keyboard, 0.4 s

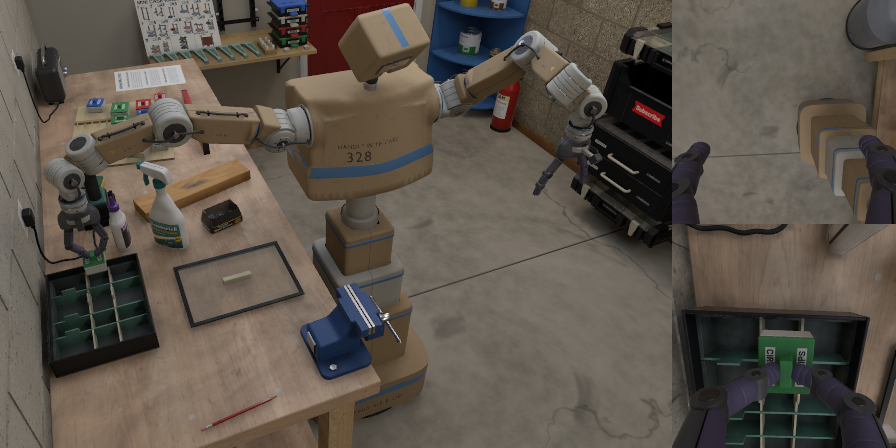R -601 958 1045, 0 100 0, 92 0 40, 5, tips 0 -10 145, 0 12 146. L 606 817 1185, 0 100 0, -92 0 -39, 126, tips 0 75 146, 0 -74 147. Base. Camera 1965, 1 63 78, 100 -2 0

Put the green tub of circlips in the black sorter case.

R> f9 x5
